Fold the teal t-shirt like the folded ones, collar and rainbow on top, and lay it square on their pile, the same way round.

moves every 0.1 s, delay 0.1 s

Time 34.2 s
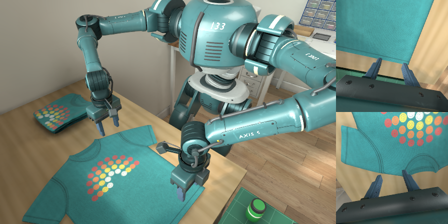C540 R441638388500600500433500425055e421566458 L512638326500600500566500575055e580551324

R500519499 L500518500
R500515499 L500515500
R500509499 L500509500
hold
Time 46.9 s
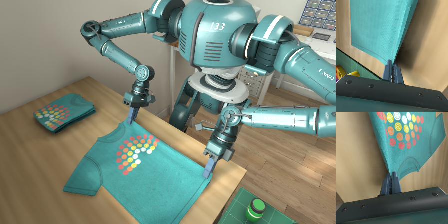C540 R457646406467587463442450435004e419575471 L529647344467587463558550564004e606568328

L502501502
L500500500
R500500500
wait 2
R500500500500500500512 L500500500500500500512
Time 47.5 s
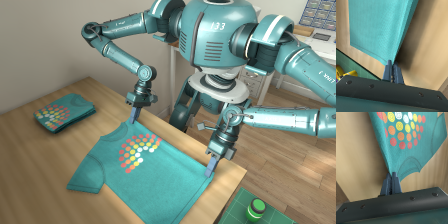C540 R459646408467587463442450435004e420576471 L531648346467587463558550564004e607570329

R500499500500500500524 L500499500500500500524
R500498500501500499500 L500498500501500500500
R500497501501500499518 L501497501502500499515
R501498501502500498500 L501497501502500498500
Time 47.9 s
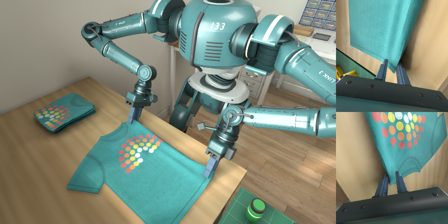C540 R459646408467587463442451435025e420576471 L531647346467587463558550565028e607569329

R502497502504500497500 L501497502503500497500
R502495503505500496500 L502496503505500495500
R503492504507500495500 L504493504507500494500
R503488505509500493500 L504487504509500493500
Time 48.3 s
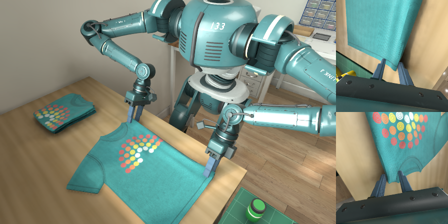C540 R459645409470589467441455433034e419574471 L531646346470589466559545567034e607568329

R502484504511500491506 L503483504510500491506
R501480502511500491500 L502479502511500490500
R499478499510500491520 L499478500511500491519
R495480494509500493500 L495480495509500493500
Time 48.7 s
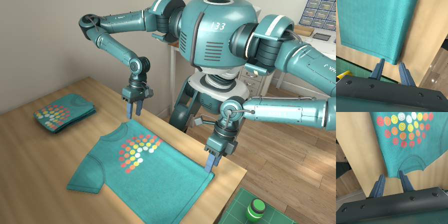C540 R461638410482596480436473428040e418567472 L533639348482596480564527572040e607562328

R491484489507501495500 L491485490507500494500
R487489485505500496500e500489493 L487489485505500495500
R485492482504500496500 L485491482505500496500
R482496479504500496500 L483495480504500496500
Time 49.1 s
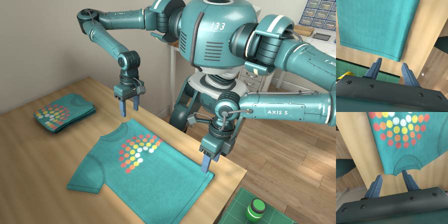C540 R458632407490599489434486426055e418562471 L530633345490599490566514574055e603558327

R480499477504500497500 L480498478504499497500
R479501475504500497500 L478501476504500497500e476496495
R478501474503500498500 L478501475503500498500
R478501474502500498500 L478501475502500498500
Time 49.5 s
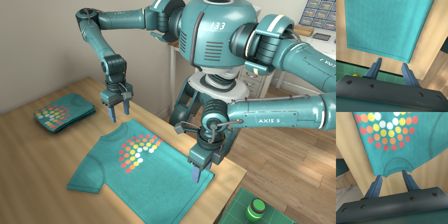C540 R449630397497600496434495425055e419561465 L521631335497600497566505575055e595556325

R478501474502500499500e504499482 L478502476502500498500
R479505475e505499480 L479504476
R480508477501500500500 L480507477
R482510479 L482511479500500500500
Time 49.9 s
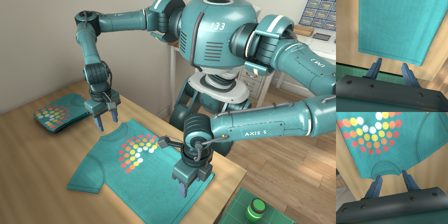C540 R440631387499600499434499425055e421562458 L512632325499600499567501574055e585556324

R484511480 L483512481
R486512482 L485512484
R488511485 L488510486500500500500
R493507491500500500500 L493507492
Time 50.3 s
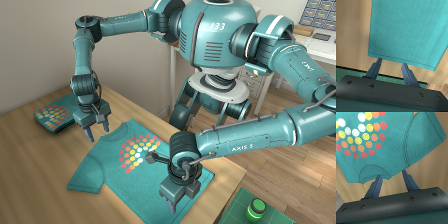C540 R433636379500600500434500425055e423565451 L505637317500600500567500575055e577560324

L497502497
L499500500
hold
R499501500 L500501500
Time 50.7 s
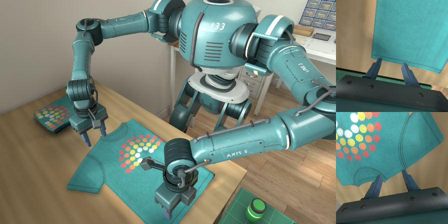C540 R432637377500600500434500425055e424566449 L503639315500600500567500574055e574561324

R500506500 L500506500
R501512500 L501513499
R502517500 L500517499
R502518500 L500518499e494504500
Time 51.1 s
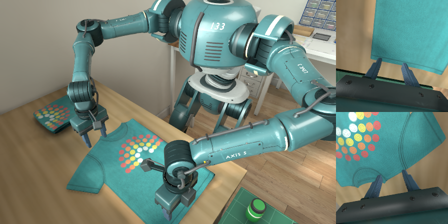C540 R432640377500600500434500425055e424567449 L503641315500600500567500574055e574562324

R502517500e501507500 L500517500e495505501
R501515500 L500515500
R501512499 L500512500
R501510500 L500510499
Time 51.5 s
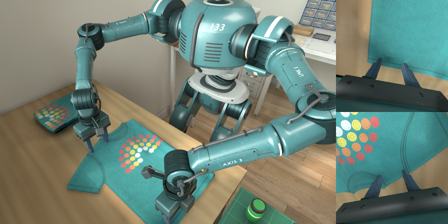C540 R432647376500600500434500425055e425570448 L503648315500600500567500574055e572565324

R500507499 L500507499
R500505500 L500506500
R500503500
hold
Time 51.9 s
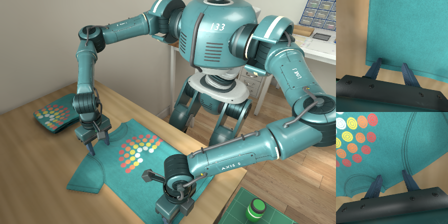C540 R432650376500600500434500425055e425572447 L503651315500600500567500574055e572566324

hold
R501503500500500500493 L500503500500500500493
hold
hold
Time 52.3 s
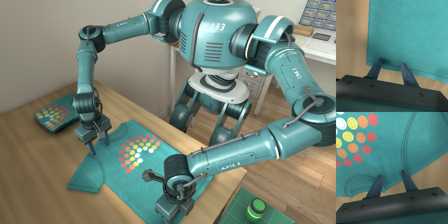C540 R433650376500600500434500425050e425572447 L503651315500600500567500574051e571566324

hold
R500503500500500500493 L501503500500499500493
hold
L500503499500500500500
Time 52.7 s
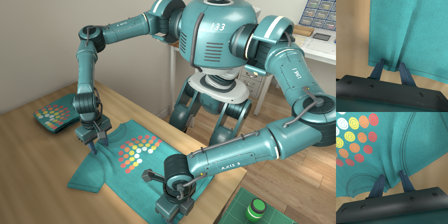C540 R433650376500600500434500425041e425572447 L503651315500600500566500575041e571566324

L500503499
hold
R500503501500500500493 L501503499500500500493
hold
hold
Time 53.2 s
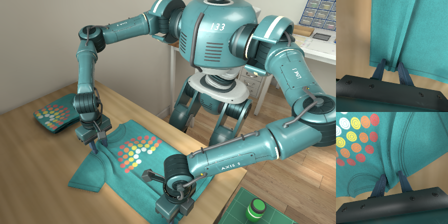C540 R433650376500600500434500425034e425572447 L503651315500600500567500575034e571566324

hold
R499503500501500500493 L500503499500500500492
hold
hold
L501503500
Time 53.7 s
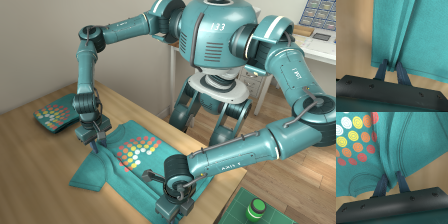C540 R433650376500600500434500425027e425572447 L503651315500600500567500574026e572567324

R500503501500500500493 L501503500500500500494
hold
hold
hold
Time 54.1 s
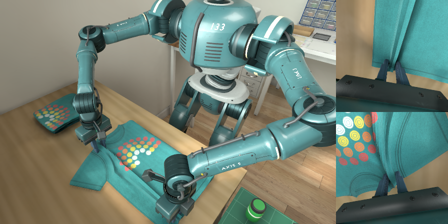C540 R433650376500600500434500425021e425572447 L503651315500600500567500574021e572567324

R500503500500500500493 L500503499500500499492
hold
hold
hold
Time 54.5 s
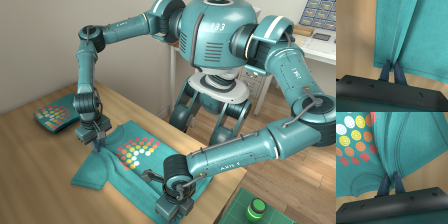C540 R433650376500600500434499425014e425572447 L503651315500600500567500574013e571567324

R500503501501500500494 L501503500500500500495
hold
hold
hold
R500503501500500499495
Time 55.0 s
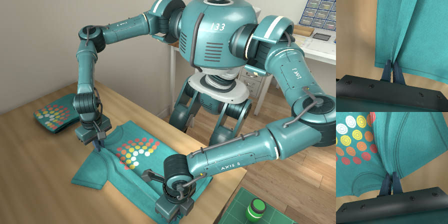C540 R433650376500600500434500425006e425572447 L503651315500600500567500574007e571567324

hold
hold
hold
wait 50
R501497503 L503497501
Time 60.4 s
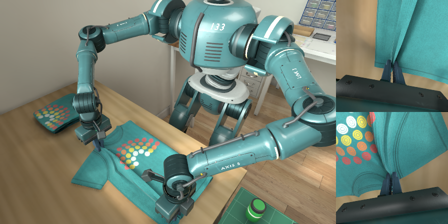C540 R433650376500600500434500425004e425572447 L503651315500600500567500574007e571567324

R503491505 L505491503
R505485507 L506485505
R505482508 L506482507
R506481508 L507481507
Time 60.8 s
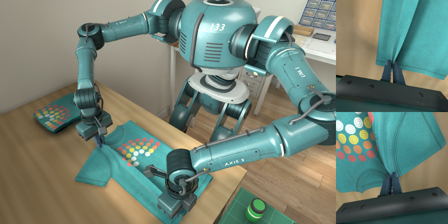C540 R434646378500600500434500425004e424570449 L505647316500600500567500574007e574565324

R507481509 L508480508
R508480510 L509480509e512487500
R508479512 L509479510e512487500
R509478512 L510479511e513488501
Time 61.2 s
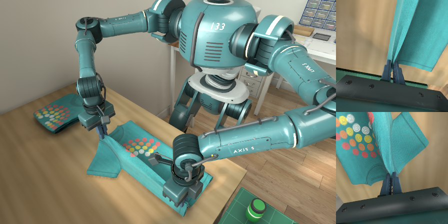C540 R437638381500600500434500425004e422566453 L507640319500600500567500574007e579560324

R510479512 L510479512e514490501
R510479513502500499500 L512478512e514490502
R510476512 L511475512501500499500
R512479514502501499500 L512479513502500498500
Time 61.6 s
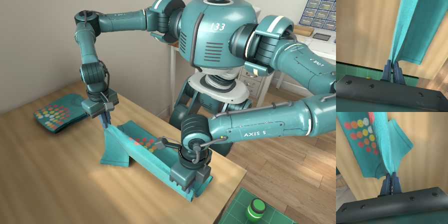C540 R441628387501600500434501425004e421561457 L512629325500600500567500575007e585555324

R512478513502500499500 L511478514503500498500
R512481514503500498500 L512481514
R512483515503500498500 L513483515502500498500
R513485516503500498500 L513486515503500498500
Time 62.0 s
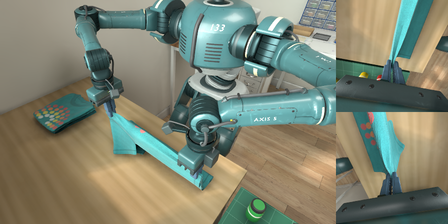C540 R446619392503600503434504425004e420558461 L517621330502600503567496575007e590552325

R513487516503500498500 L513487516503500498500
R513489516503500498500e499492506 L514489515502500497500
R514490516503500497500 L514490516502500497500
R513491516 L513491515503500498500
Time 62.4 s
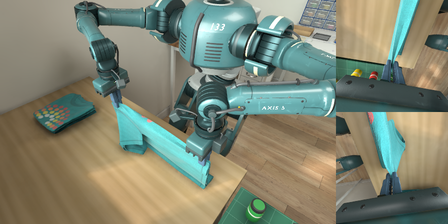C540 R452614399505600507434508425004e420555464 L523615337506600506566492574007e594551326

R513493515502500498500 L513493515503500498500
R512494513503500498500 L512494513502500498500
R510495512503500498500 L511495512502500498500
R506497508 L506497507
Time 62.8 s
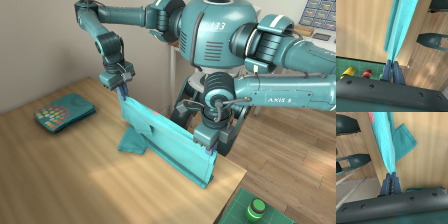C540 R457611405508599510434513426004e419553466 L528612342508599509566488574007e598550326

L502499503
hold
hold
hold
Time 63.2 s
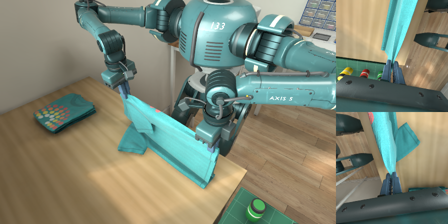C540 R458610406509599510434514426004e419553467 L529612344509599510566486574007e599550327

hold
hold
hold
hold
